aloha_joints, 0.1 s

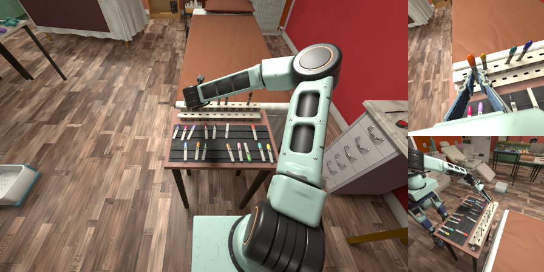R joints 26 65 66 111 52 -60 104, 660 170 142, 73 -1 -68, -1 -100 0, 13. Torso joints 438. Base. Camera -5 135 713, 61 0 -80, 0 -100 0
[0.452, 1.143, 1.152, 1.934, 0.916, -1.055, 1.822, 0.09, 0.438, 0.000, 0.000, 0.000]

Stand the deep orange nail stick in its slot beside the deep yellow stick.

[0.405, 1.215, 1.086, 1.911, 0.641, -1.125, 1.972, 0.06, 0.438, 0.000, 0.000, 0.000]
